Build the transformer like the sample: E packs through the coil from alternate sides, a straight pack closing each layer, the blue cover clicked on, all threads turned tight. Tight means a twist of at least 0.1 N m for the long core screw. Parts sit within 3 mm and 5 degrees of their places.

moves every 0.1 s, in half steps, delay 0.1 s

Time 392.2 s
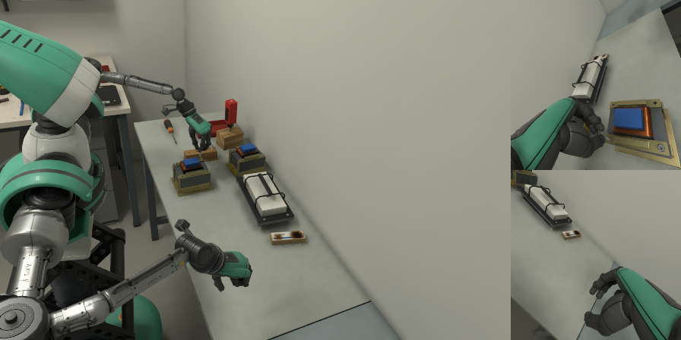C536 R499699407500600500584500554030t515525624i524569626m506570625r490540566l478539559e419643334 L460712576500600500413500549004t515463624i524445625m507442625r490460563l478461557e358645584

L497486501
L496492500
L494500499
hold
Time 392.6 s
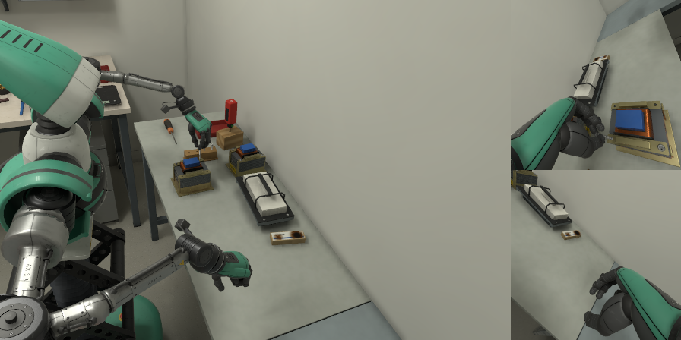C536 R499699407500600500584500554030t515525624i524569626m506570625r490540566l478539559e419643334 L459709576500600500413500549004t515463624i524445625m507442625r490460563l478461557e357645584

hold
hold
L504500502
L507502503
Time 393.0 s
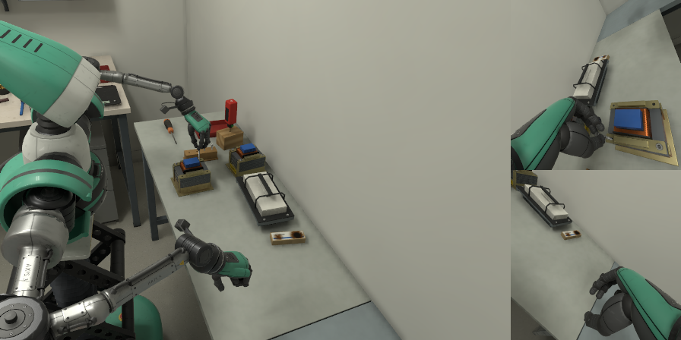C536 R499699407500600500584500554030t515525624i524569626m506570625r490540566l478539559e419643334 L459710576500600500413500549004t515463624i524445625m507442625r490460563l478461557e358645584

L510504502
L508504502
L506506501
L504506502
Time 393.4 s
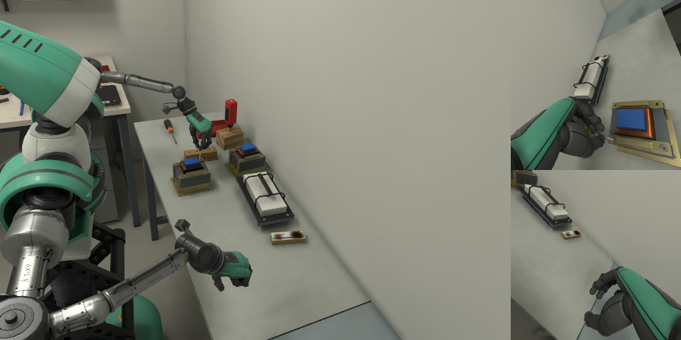C536 R499699407500600500584500554030t515525624i524569626m506570625r490540566l478539559e419643334 L461711577500600500413500549004t515463624i524445625m507442625r490460563l478461557e359646584

L502508501
L502506501
hold
hold
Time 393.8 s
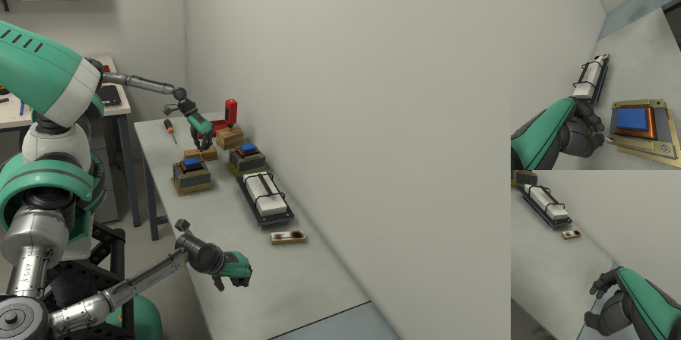C536 R499699407500600500584500554030t515525624i524569626m506570625r490540566l478539559e419643334 L461712577500600500413500549002t515461624i524445625m507444625r490460563l478461557e360646584

Lt500499500
hold
hold
L500494500
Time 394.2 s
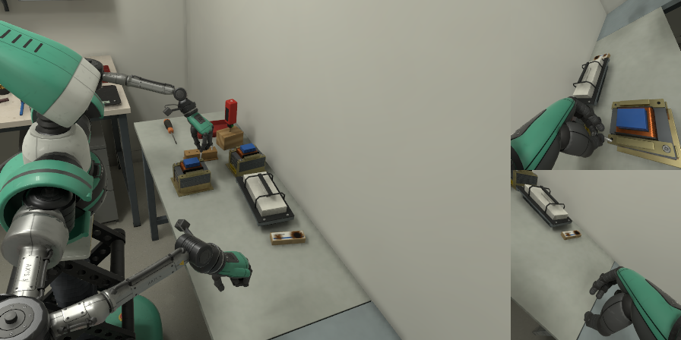C536 R499699407500600500584500554030t515525624i524569626m506570625r490540566l478539559e419643334 L461712577500600500413500549001t515461624i524445625m507444625r490460563l478461557e360646585

L500488500t500499500
L494488499
L488490497i500501500
L490494498t500498499
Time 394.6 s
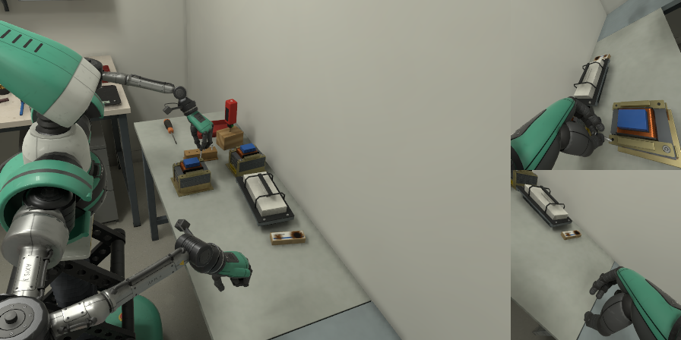C536 R499699407500600500584500554030t515525624i524569626m506570625r490540566l478539559e419643334 L460710577500600500413500549001t515461624i524445625m507444625r490460563l478461557e358645584

hold
Lm499501500
Lt500499500
L501500498m500502500
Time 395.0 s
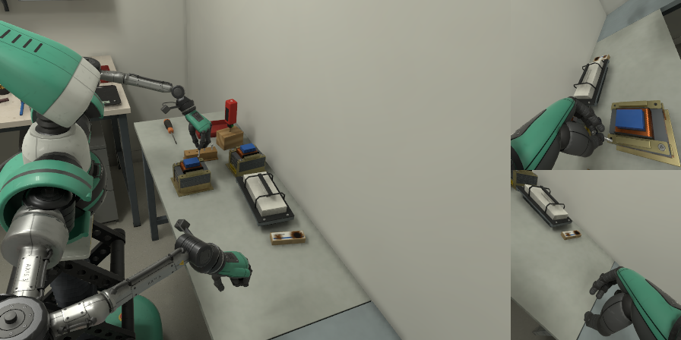C536 R499699407500600500584500554030t515525624i524569626m506570625r490540566l478539559e419643334 L459710577500600500413500549000t515460624i524446625m506444625r490460563l478461557e358645584

L502502496
L505502494
L507504494t499499500
L505504498
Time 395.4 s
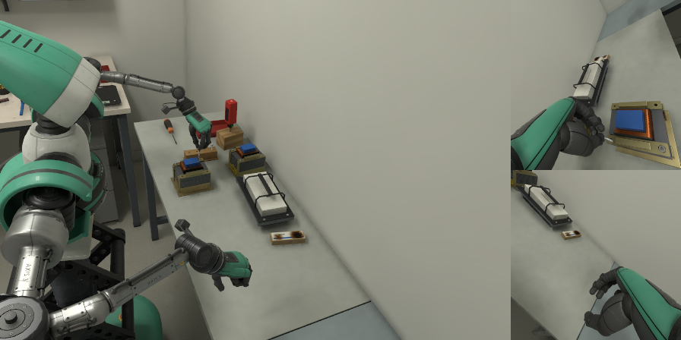C536 R499699407500600500584500554030t515525624i524569626m506570625r490540566l478539559e419643334 L460710576500600500413500549000t515460624i524446625m507444625r490460563l478461557e359645584

L504506500t499500500
L502506501r500500501l501500501
L502506501m500501500
L502506501
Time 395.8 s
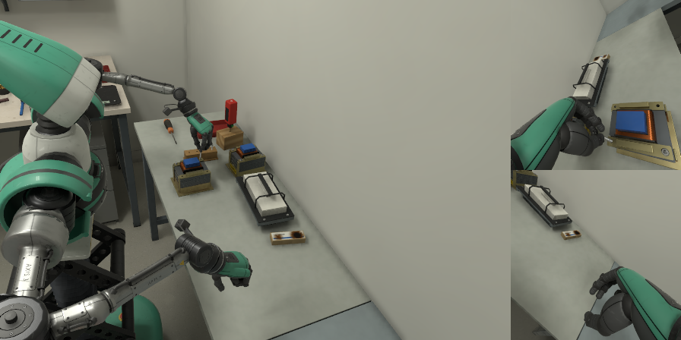C536 R499699407500600500584500554030t515525624i524569626m506570625r490540566l478539559e419643334 L461712576500600500413500549001t515461624i524446625m507444625r490460564l479461558e360646584

hold
Lr500500501
hold
Ll500500501
hold
L497500497
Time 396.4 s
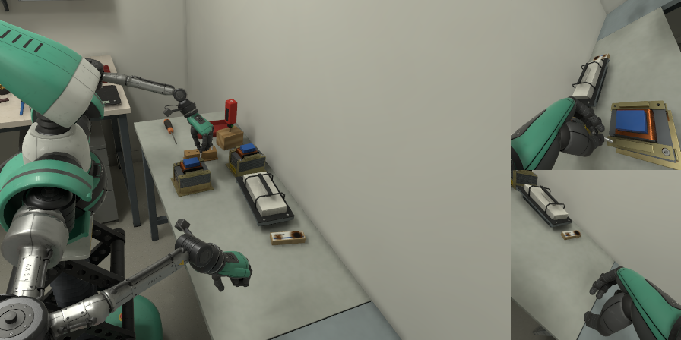C536 R499699407500600500584500554030t515525624i524569626m506570625r490540566l478539559e419643334 L461712576500600500413500549001t515461624i524446625m507445625r490460565l479461558e360646585

L494500495
L492502494
L495504496
L499508497
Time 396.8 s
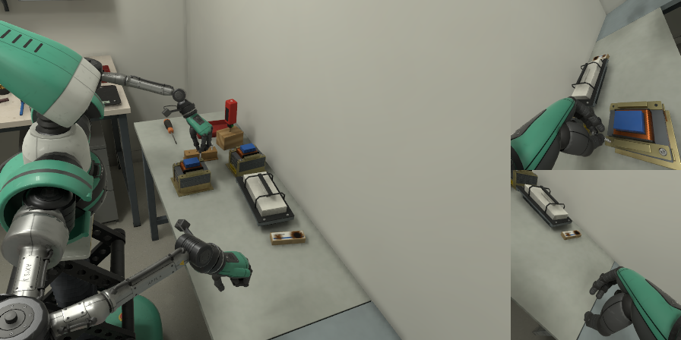C536 R499699407500600500584500554030t515525624i524569626m506570625r490540566l478539559e419643334 L460713575500600500413500549001t515461624i524446625m507445625r490460565l479461559e359646584

L500508500
L500506500t501500500
hold
hold
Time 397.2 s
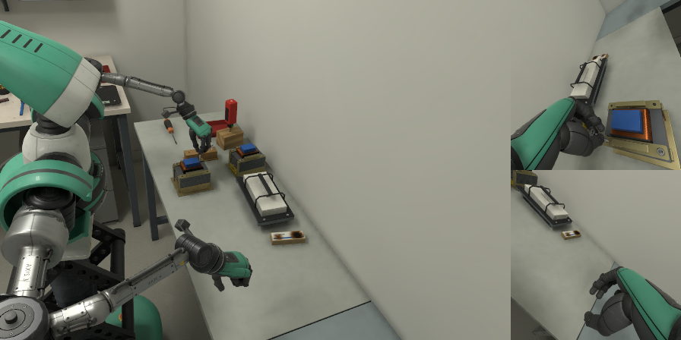C536 R499699407500600500584500554030t515525624i524569626m506570625r490540566l478539559e419643334 L460714575500600500413500549001t515461624i524446625m507445625r490460565l479461559e359646584

Li500499500
L500498500t499500500
L500494500
L500488500
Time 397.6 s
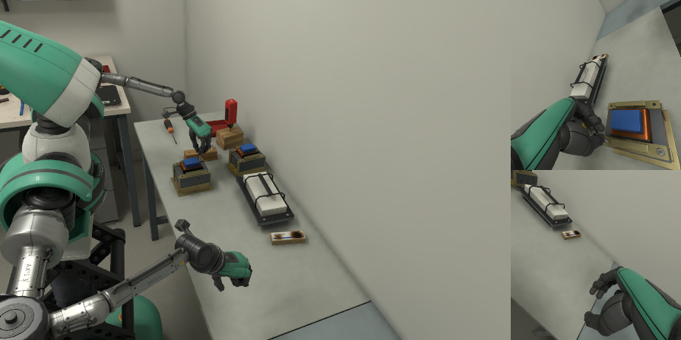C536 R499699407500600500584500554030t515525624i524569626m506570625r490540566l478539559e419643334 L460714575500600500413500549001t515461624i524445625m507445625r490460565l479461559e359646584

L500484500
L500484500
L497486503
L496488505
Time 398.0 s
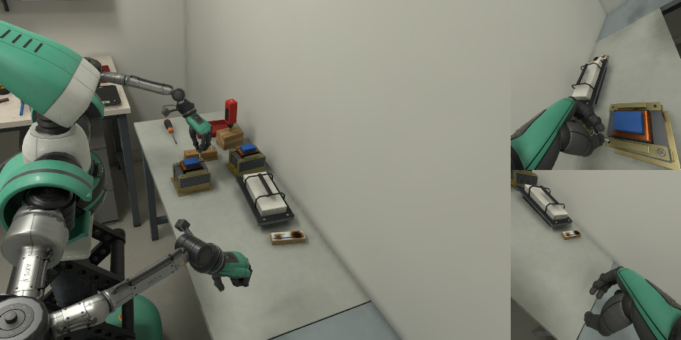C536 R499699407500600500584500554030t515525624i524569626m506570625r490540566l478539559e419643334 L460711575500600500413500549001t515462624i524445625m507445625r490460565l479461559e358645584

hold
L499498502
hold
hold
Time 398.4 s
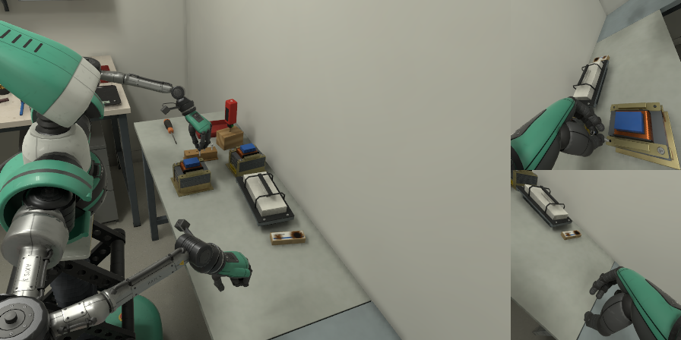C536 R499699407500600500584500554030t515525624i524569626m506570625r490540566l478539559e419643334 L460710575500600500413500549001t515462624i524445625m507445625r490460565l479461559e358645584

L495500497
L490500493
L492500494
hold
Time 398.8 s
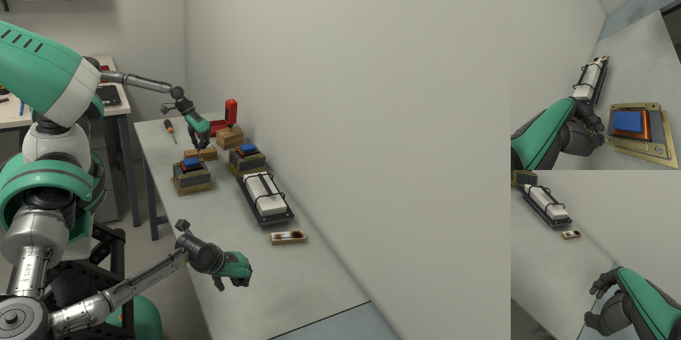C536 R499699407500600500584500554030t515525624i524569626m506570625r490540566l478539559e419643334 L458710574500600500413500549001t515462624i524445625m507445625r490460565l479461559e357644584

hold
L500500500
hold
L498500499
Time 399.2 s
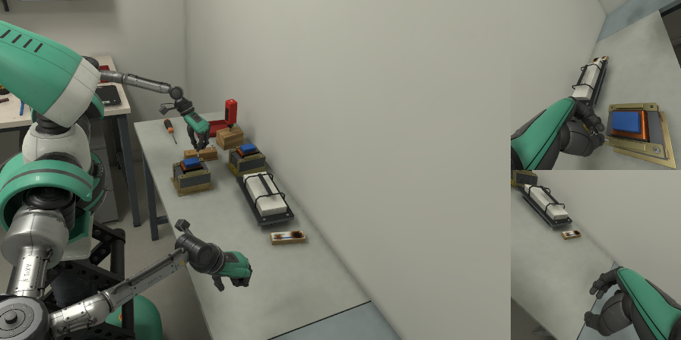C536 R499699407500600500584500554030t515525624i524569626m506570625r490540566l478539559e419643334 L458710574500600500413500549001t515462624i524445625m507445625r490460565l479461559e357644584

L497500497
hold
hold
hold
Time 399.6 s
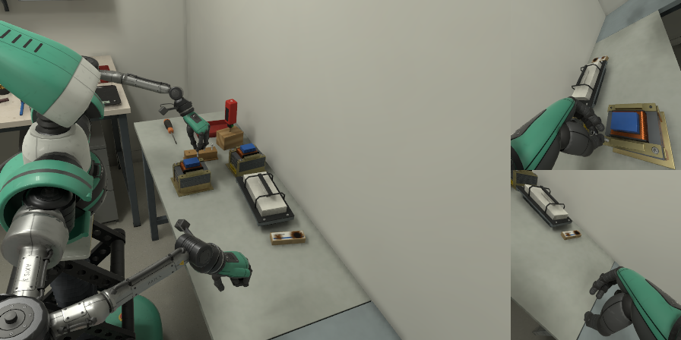C536 R499699407500600500584500554030t515525624i524569626m506570625r490540566l478539559e419643334 L458710574500600500413500549001t515462624i524445625m507445625r490460565l479461559e356644584

L504502502
L508504502
L508506502
L504506502
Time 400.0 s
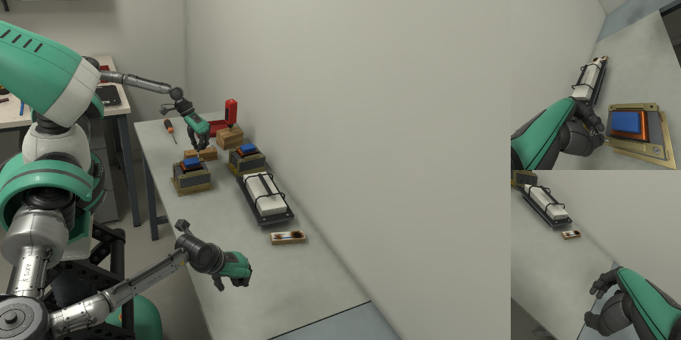C536 R499699407500600500584500554030t515525624i524569626m506570625r490540566l478539559e419643334 L459711574500600500413500549001t515462624i524445625m507445625r490460565l479461559e358645584

L504506502
L504506502
hold
hold
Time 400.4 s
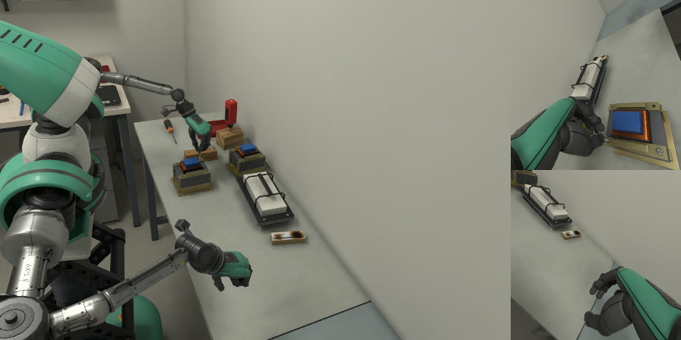C536 R499699407500600500584500554030t515525624i524569626m506570625r490540566l478539559e419643334 L460712575500600500413500549001t515462624i524445625m507445625r490460565l479461559e359645584

hold
L503500497
L506500496
L506502496
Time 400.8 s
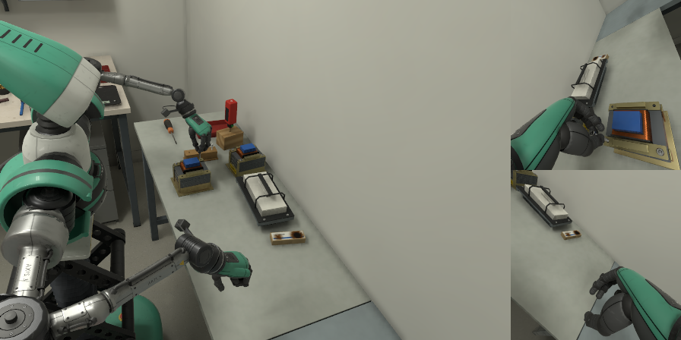C536 R499699407500600500584500554030t515525624i524569626m506570625r490540566l478539559e419643334 L460712574500600500413500549001t515462624i524445625m507445625r490460565l479461559e359646584

L503504497
L501508498
L500508500
hold
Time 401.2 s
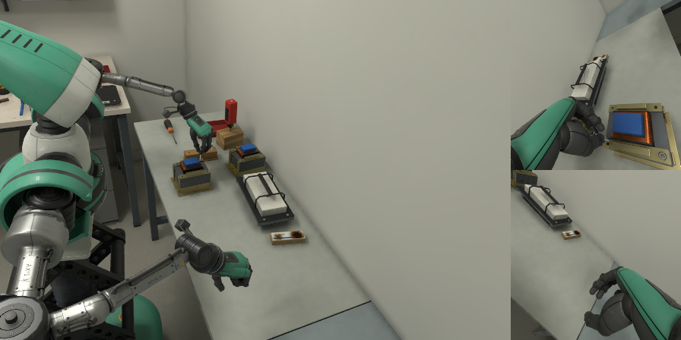C536 R499699407500600500584500554030t515525624i524569626m506570625r490540566l478539559e419643334 L461714574500600500413500549001t515462624i524445625m507445625r490460565l479461559e360646584

hold
hold
L497500503
L492500507
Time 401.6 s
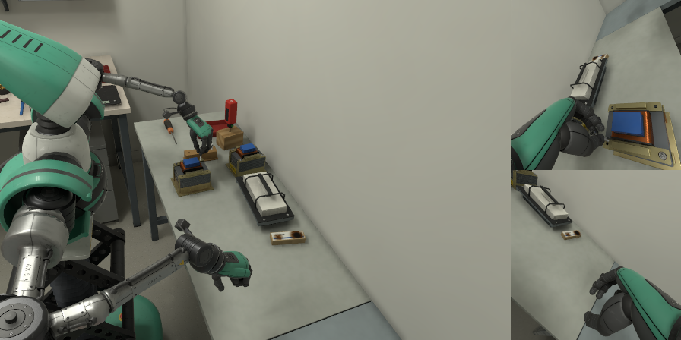C536 R499699407500600500584500554030t515525624i524569626m506570625r490540566l478539559e419643334 L461714574500600500413500549001t515462624i524445625m507445625r490460565l479461559e360646584

L490500508
L490500507t500499500i500501500
L494502504
L498506504
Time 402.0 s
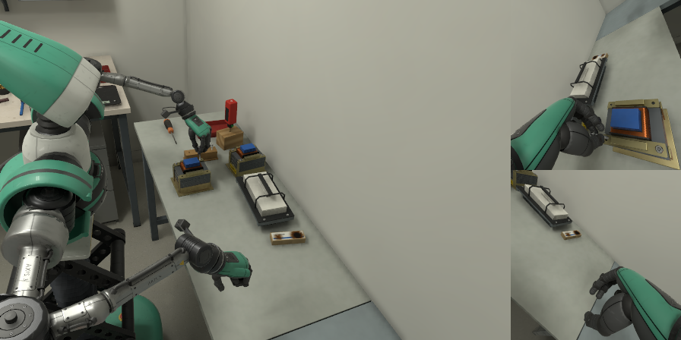C536 R499699407500600500584500554030t515525624i524569626m506570625r490540566l478539559e419643334 L459714575500600500413500549001t515461625i524446625m507445625r490460565l479461559e358645584

L499508502
L500508500
L501506498
hold
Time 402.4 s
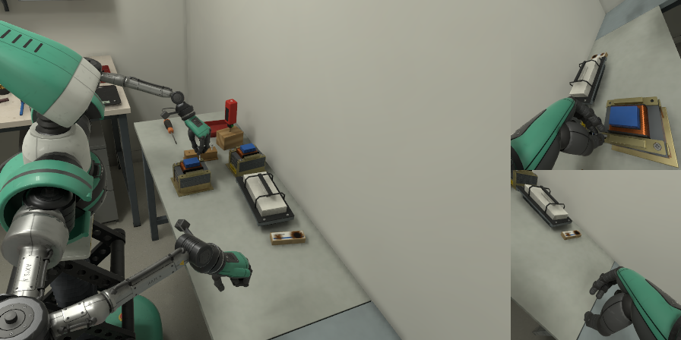C536 R499699407500600500584500554030t515525624i524569626m506570625r490540566l478539559e419643334 L459716576500600500413500549001t515461625i524446625m507445625r490460565l479461559e359646584

hold
hold
L503498497
L507500494
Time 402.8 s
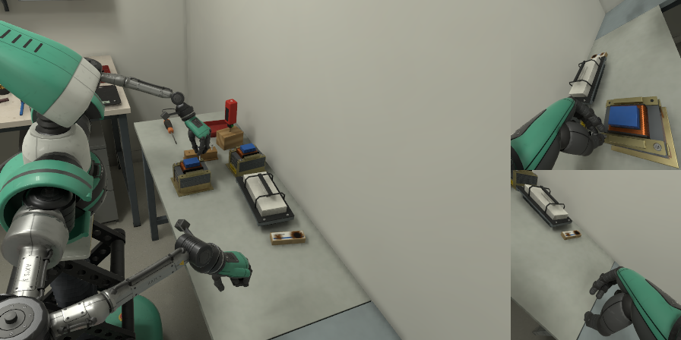C536 R499699407500600500584500554030t515525624i524569626m506570625r490540566l478539559e419643334 L459716576500600500413500549001t515461625i524446625m507445625r490460565l479461559e359646584

L507502494
L505506498
L503508499
L500510500
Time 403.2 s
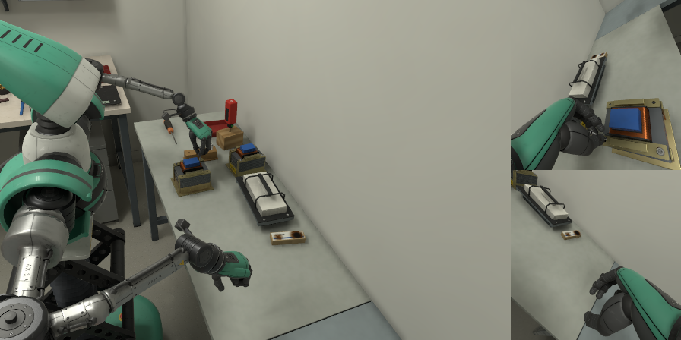C536 R499699407500600500584500554030t515525624i524569626m506570625r490540566l478539559e419643334 L460717575500600500413500549001t515461625i524446625m507445625r490460565l479461559e360647584

hold
hold
hold
L502502505t500498499
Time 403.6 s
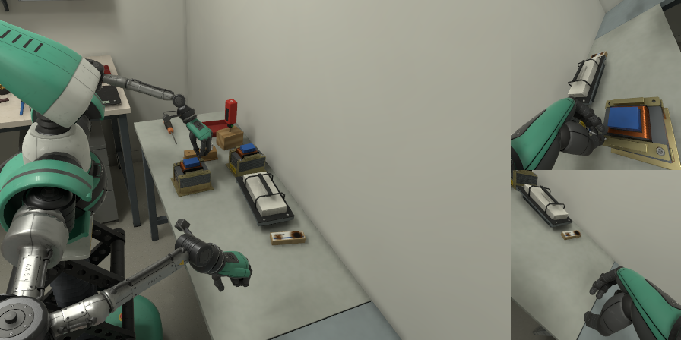C536 R499699407500600500584500554030t515525624i524569626m506570625r490540566l478539559e419643334 L460718575500600500413500549001t515461625i524446625m507445625r490460565l479461559e360647584

L505504513i500501500m500501499r500500499l500500499
L502504514
L498504510
L493504506m500502500
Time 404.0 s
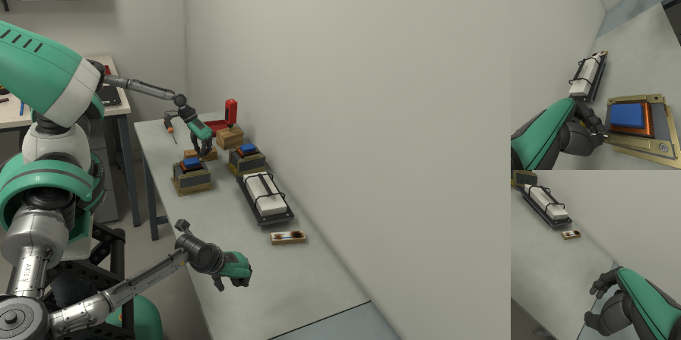C536 R499699407500600500584500554030t515525624i524569626m506570625r490540566l478539559e419643334 L461719577500600500413500549000t515460624i524447625m507445625r490460564l479461558e361647585

L491504500
L492504494
L495504491
L502502496
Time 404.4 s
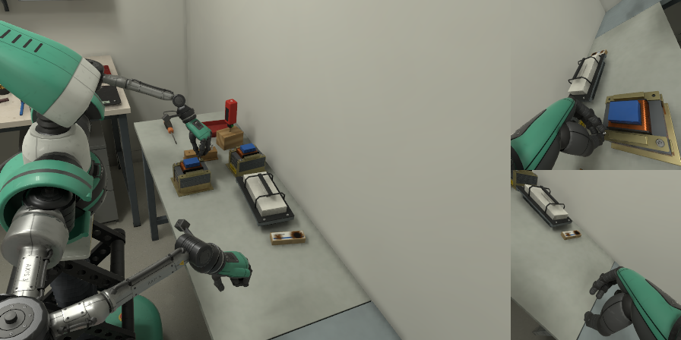C536 R499699407500600500584500554030t515525624i524569626m506570625r490540566l478539559e419643334 L459719577500600500413500549000t515460624i524447625m507446625r490460564l479461558e360647584

L506502501
hold
L502500501
hold
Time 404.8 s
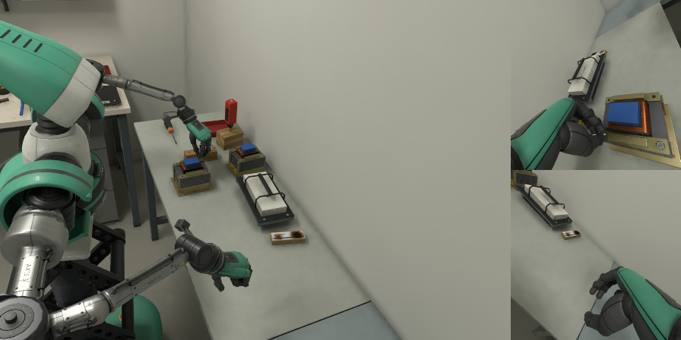C536 R499699407500600500584500554030t515525624i524569626m506570625r490540566l478539559e419643334 L460720576500600500413500549000t515460624i524447625m507446625r490460564l479461558e360647585

hold
L500494500
L500490500
L499488497504492500500
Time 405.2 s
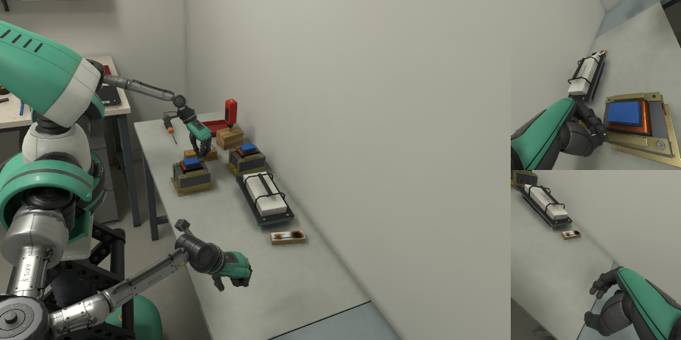C536 R499699407500600500584500554030t515525624i524569626m506570625r490540566l478539559e419643334 L460719577500600500413500549000t515460624i524447625m507445626r490460564l479461558e360647585

L499492497512484499500
L499494497516480499500
L500498496516478499500
L500498496519476498500
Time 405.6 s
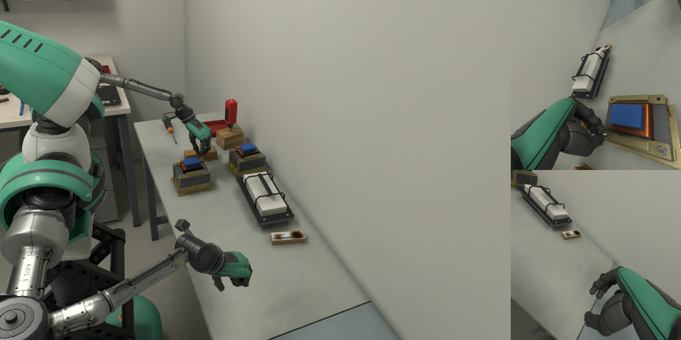C536 R499699407500600500584500554030t515525624i524569626m506570625r490540566l478539559e419643334 L460718576500600509408497539000t515460624i524447625m507445626r490460564l479461558e358645584

L500500496519474498500
L501498494519474498500
L500500496519474498500
L502500496519476498500
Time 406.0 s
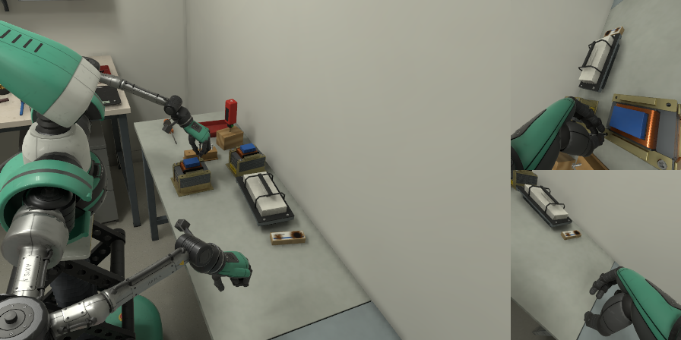C536 R499699407500600500584500554030t515525624i524569626m506570625r490540566l478539559e419643334 L460717576499598522402494521000t515460624i524447625m507445626r490460564l479461558e357645584

L502500496516478499500
L501498498510484498500
hold
L500500500
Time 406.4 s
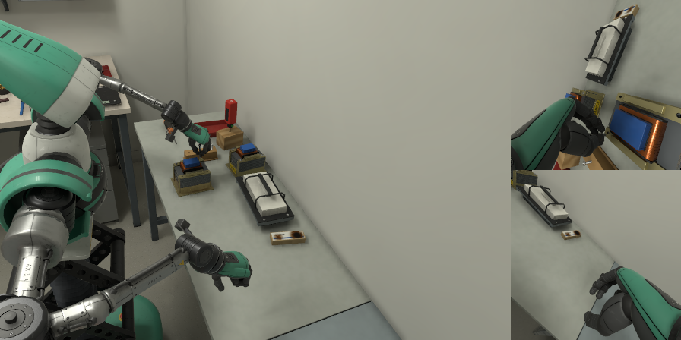C536 R499699407500600500584500554030t515525624i524569626m506570625r490540566l478539559e419643334 L460717575497595531400495507000t515460624i524447625m507445626r490460564l479461558e358646584

hold
hold
L500502496
L499504493
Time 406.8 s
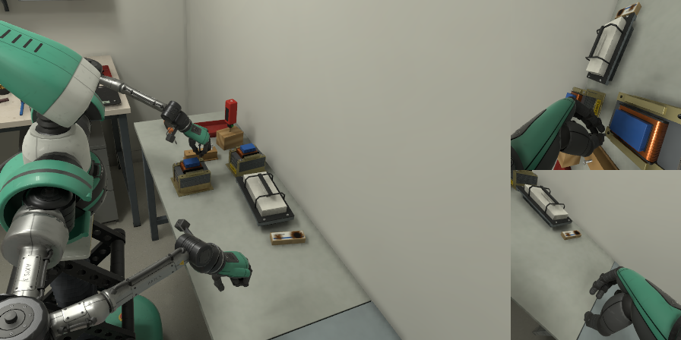C536 R499699407500600500584500554030t515525624i524569626m506570625r490540566l478539559e419643334 L460717575497595531400495507000t515460624i524447625m507445626r490460564l479461558e359646584

L499504493
L501502494
L500502496
hold
